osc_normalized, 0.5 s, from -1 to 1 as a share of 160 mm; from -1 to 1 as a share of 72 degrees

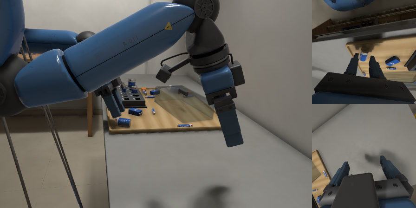R 472 -221 938, 42 -1 -91, -29 -95 -12, 94. L 292 132 834, 40 -16 -91, 36 93 0, 33. Base. Camera 224 -622 1121, 23 92 -32, 97 -22 7

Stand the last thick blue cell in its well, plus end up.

[0.000, 0.000, 0.000, 0.000, 0.000, 0.000, -1.00, -0.002, -0.005, -0.154, 0.000, 0.001, 0.006, 0.30, 0.000, 0.000, 0.000]
